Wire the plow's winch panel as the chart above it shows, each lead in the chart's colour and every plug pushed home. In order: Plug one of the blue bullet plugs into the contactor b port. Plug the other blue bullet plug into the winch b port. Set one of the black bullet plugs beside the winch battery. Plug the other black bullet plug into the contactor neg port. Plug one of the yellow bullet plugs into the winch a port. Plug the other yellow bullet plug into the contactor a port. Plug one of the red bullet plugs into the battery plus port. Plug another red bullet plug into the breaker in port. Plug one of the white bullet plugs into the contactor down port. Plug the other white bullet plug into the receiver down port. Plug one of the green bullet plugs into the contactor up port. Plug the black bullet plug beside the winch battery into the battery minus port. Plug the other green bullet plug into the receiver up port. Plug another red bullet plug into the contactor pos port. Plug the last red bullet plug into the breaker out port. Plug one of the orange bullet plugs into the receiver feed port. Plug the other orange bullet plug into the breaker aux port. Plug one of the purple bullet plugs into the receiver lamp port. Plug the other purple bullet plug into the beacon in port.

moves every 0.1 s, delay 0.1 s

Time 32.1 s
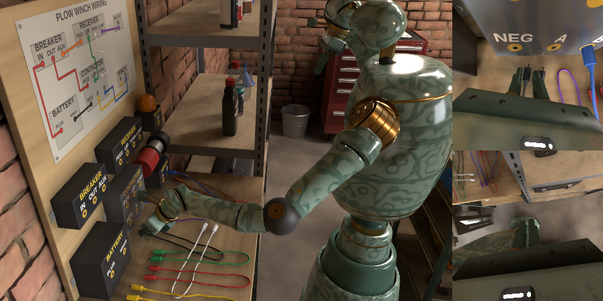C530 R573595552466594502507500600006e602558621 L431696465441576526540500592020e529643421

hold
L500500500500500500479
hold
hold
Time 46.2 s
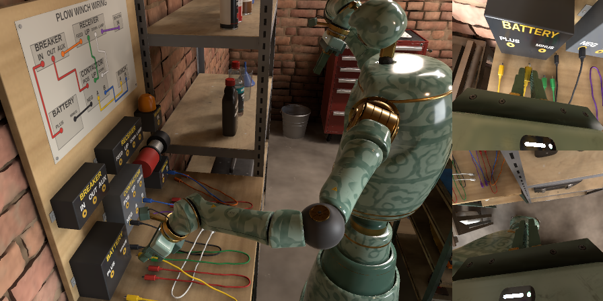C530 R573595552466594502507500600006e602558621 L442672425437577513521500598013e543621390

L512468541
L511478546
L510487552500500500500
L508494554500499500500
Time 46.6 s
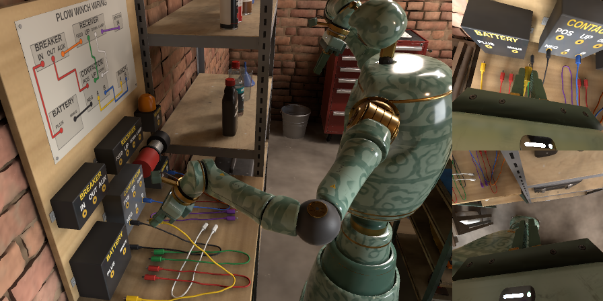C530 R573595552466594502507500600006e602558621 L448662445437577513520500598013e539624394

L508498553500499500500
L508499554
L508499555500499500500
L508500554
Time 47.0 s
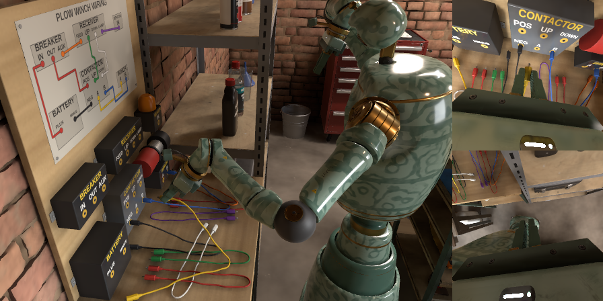C530 R573595552466594502507500600006e602558621 L451661472437577511518500598013e531634408

L508502553
L508506552500499500500
L507511552
L506519549
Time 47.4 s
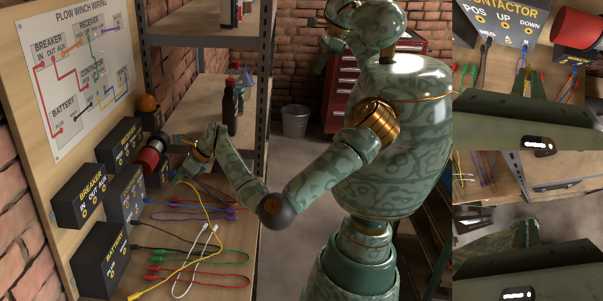C530 R573595552466594502507500600006e602558621 L454664492437577510517500599013e525642427

L506525548501499501500
L504528545501499501500
L502531542
L494528533
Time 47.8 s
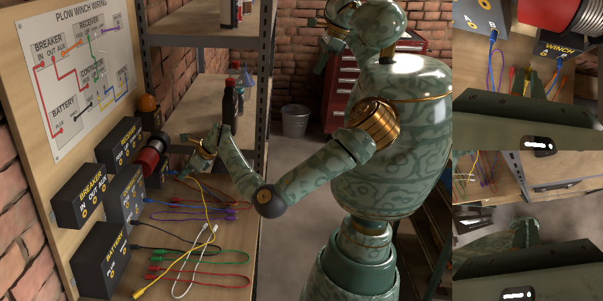C530 R573595552466594502507500600006e602558621 L456676513437577510515500599013e525648445

L486524523500500500500
L480518512
L479512505e493492511
L486506501501500500500e494493505
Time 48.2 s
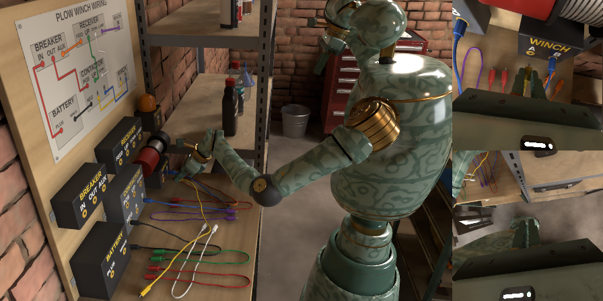C530 R573595552466594502507500600006e602558621 L448685520437577510515500599013e523646455

hold
hold
hold
hold
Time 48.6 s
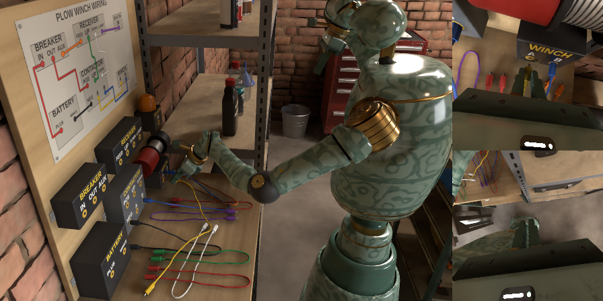C530 R573595552466594502507500600006e602558621 L447685520437577510515500599013e523645455

hold
L500500499
hold
L500500499
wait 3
L496499501
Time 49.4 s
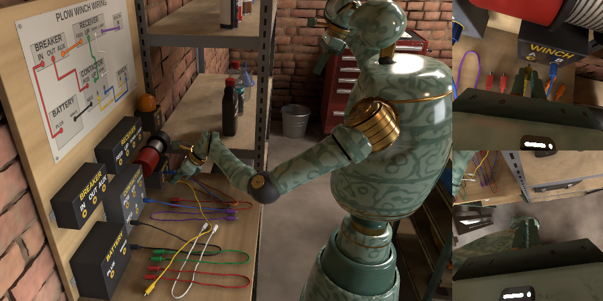C530 R573595552466594502507500600006e602558621 L447685520437577510515500599013e523645454

L491499502
L490499502
L491499501
L492499501
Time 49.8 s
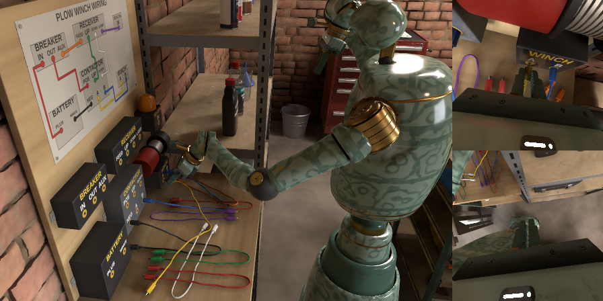C530 R573595552466594502507500600006e602558621 L443685520437577510515500599013e521643457

L490499501
L488500501
L488500501
L488499501
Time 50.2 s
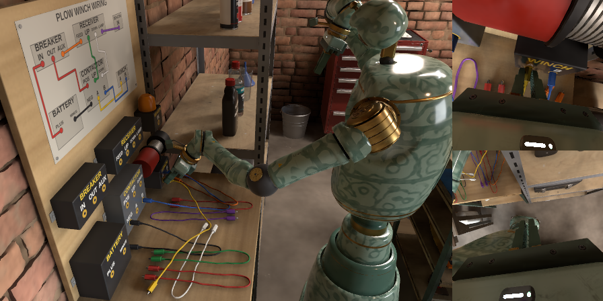C530 R574595552465594502507500600006e602558621 L442685521438578510515500599013e521642459

hold
hold
hold
L495499500
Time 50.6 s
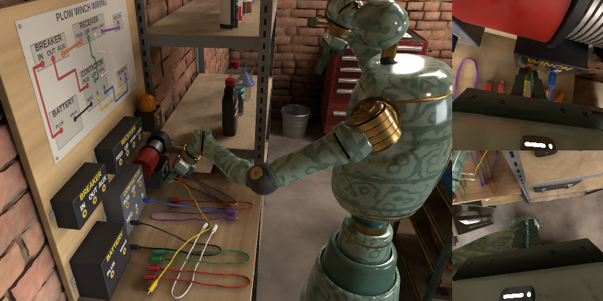C530 R574595552465594502507500600006e602558621 L442685521439578509515500599013e521642460

L499499499
L500499500
L500499500500500502510
hold
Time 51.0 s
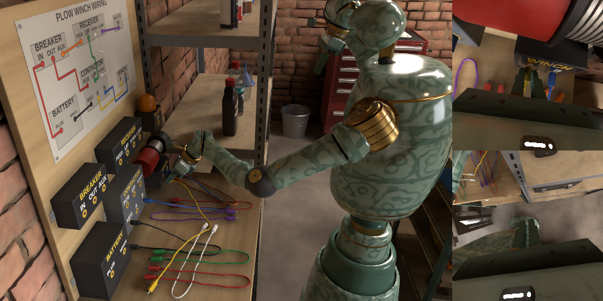C530 R573595552466594502507500600006e602558621 L442685521437577510515500599013e521643458

hold
hold
L503499499
L511492498500500499500
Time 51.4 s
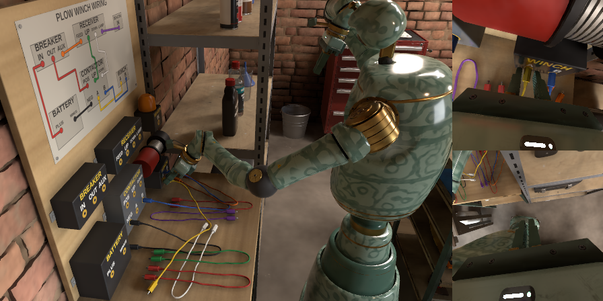C530 R573595552466594502507500600006e602558621 L442685521436577510515500599023e521643458

L518486495500499498500
L521484486500497498500
L518484476500494499500e503505477
L510489463500489499500
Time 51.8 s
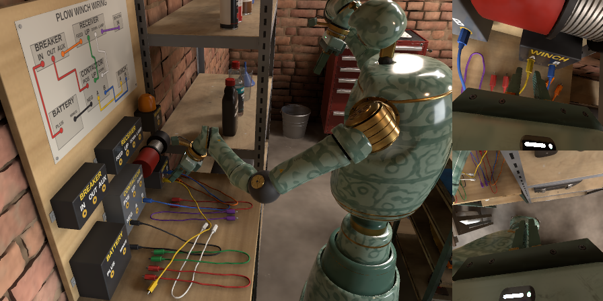C530 R573595552466594502507500600006e602558621 L450679515438578507511500599023e523646450

L502494450500485499500
L498496444499483500500
L497497444499483500500
L498497443500483500500e506500474
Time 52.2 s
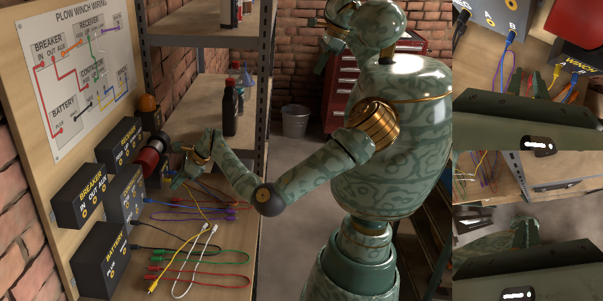C530 R573595552466594502507500600006e602558621 L450677495438578494490500599023e526648439

L498497443500482501500e506498474
L498497444499482501500e506498477
L498497445499483500500e505498480
L498496445500483500500e506497480
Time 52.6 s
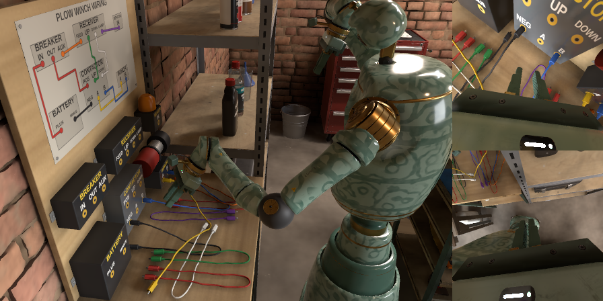C530 R573595552466594502507500600006e602558621 L449676470441578478464500593023e528647428

L498496445500483500500e505495481
L499497445499483500500e505494482
L499498445499482500500e504494483
L499504446499482500500
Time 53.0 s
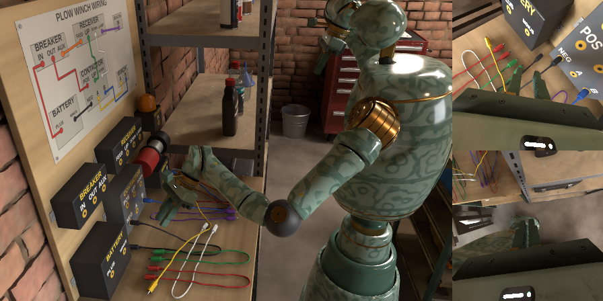C530 R573595552466594502507500600006e602558621 L448674445449578463441500581023e531644419

L499511449500482501500
L499520453500482501500
L500527458499483500500
L500526468499487500500
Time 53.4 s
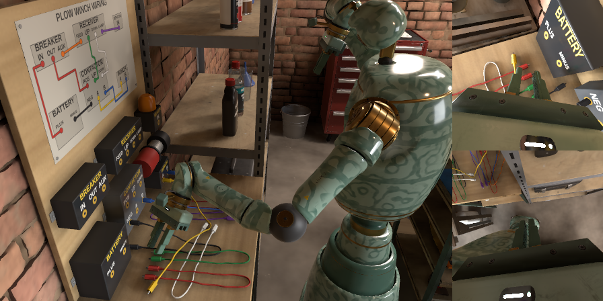C530 R573595552466594502507500600006e602558621 L447681423461577450421500561023e532644416

L500520478500491501500
L501511489500495501500
hold
hold
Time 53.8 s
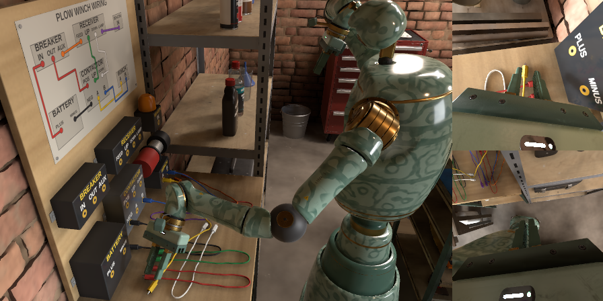C530 R573595552466594502507500600006e602558621 L447689415467577445414500551023e532644417

hold
hold
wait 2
L500499501
hold
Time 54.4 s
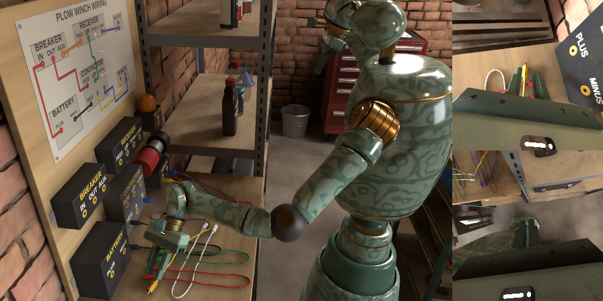C530 R573595552466594502507500600006e602558621 L447689415467577445414500551023e532645417

hold
hold
L499503495505495497500
L499508491509491495500
L499510492509493496500
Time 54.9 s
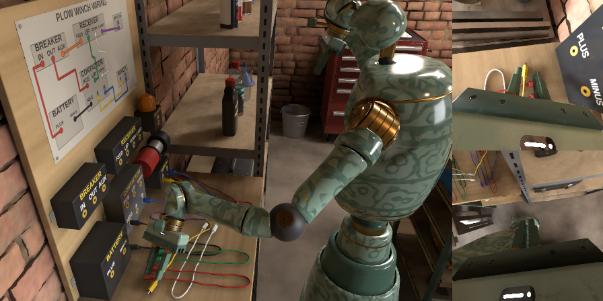C530 R573595552466594502507500600006e602558621 L447690414472580448412500547023e530644419

L500511495506496497500
L501512498
L501511501
L500506501500500500500
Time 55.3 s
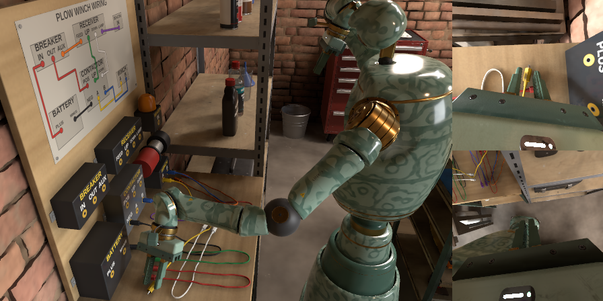C530 R573595552466594502507500600006e602558621 L447696412478585452409500542023e529643421

hold
hold
L501499499500500500477
hold
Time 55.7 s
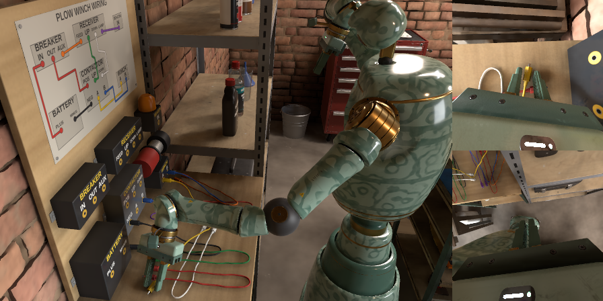C530 R573595552466594502507500600006e602558621 L447696412478585452409500542014e529643421

hold
hold
L500498501
L501488503
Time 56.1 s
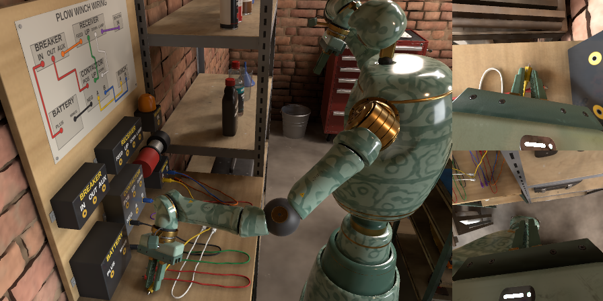C530 R573595552466594502507500600006e602558621 L447696412478585452409500542014e529643421

L502476507500501501500e501496493
L501465510499508501500
L500459514499514501500
L500458516499517501500
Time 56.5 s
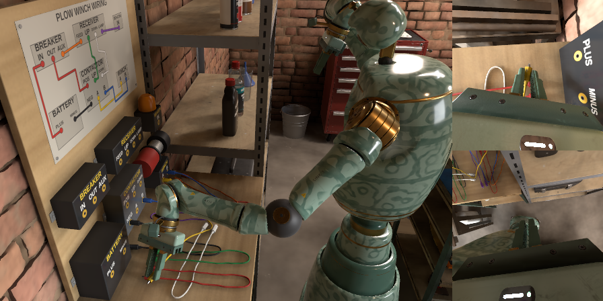C530 R573595552466594502507500600006e602558621 L447684416473584454413499549014e530642416

L500458518499518502500
L499462522499518502500
L499466526499518501500
L499472532499518501500e496494500
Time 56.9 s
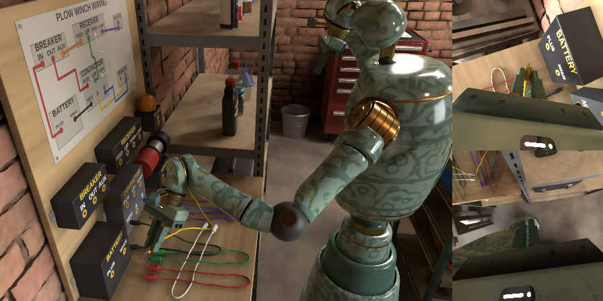C530 R573595552466594502507500600006e602558621 L446667425459583462429498571014e531639413

L498477537499517502500e494495503
L498482541499517502500
L498486544499518502500
L498488546499518502500
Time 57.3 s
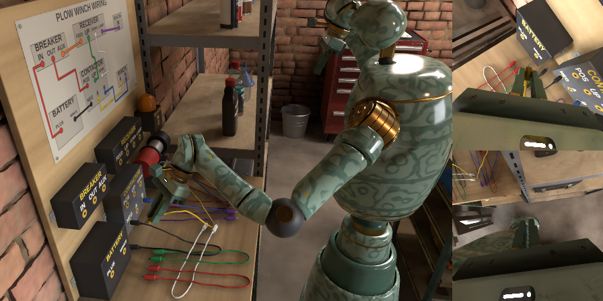C530 R573595552466594502507500600006e602558621 L446657441448581473451498587014e528638416

L498489545499518502500
L498495543500518502500
L497502538500518502500
L494513530499518502500
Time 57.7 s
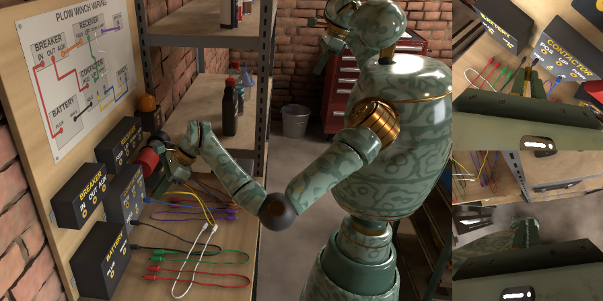C530 R573595552466594502507500600006e602558621 L445655461440579487477498597013e525639422

L492523522499517502500
L491534515499518502500
L490540510500517502500
L488538507500513501500
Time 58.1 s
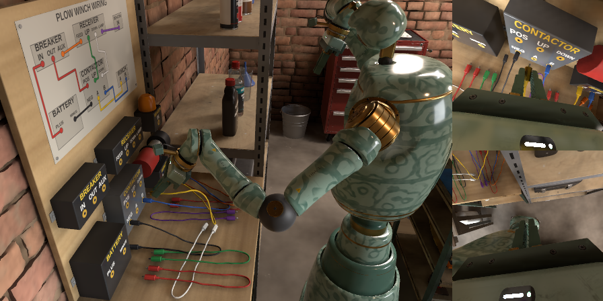C530 R573595552466594502507500600006e602558621 L441666470437577503504500600013e528642421

L486534505500509501500
L486527503500505501500
L487521501
L493512500
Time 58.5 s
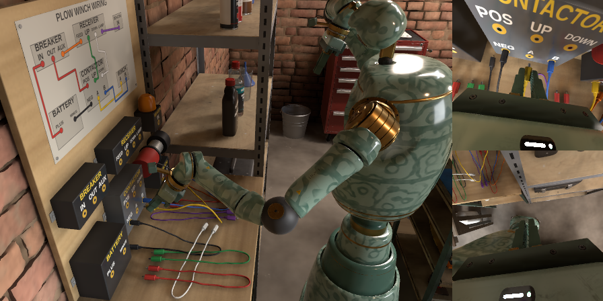C530 R573595552466594502507500600006e602558621 L435680473436576510516500599013e528644425

L498504499
hold
hold
hold
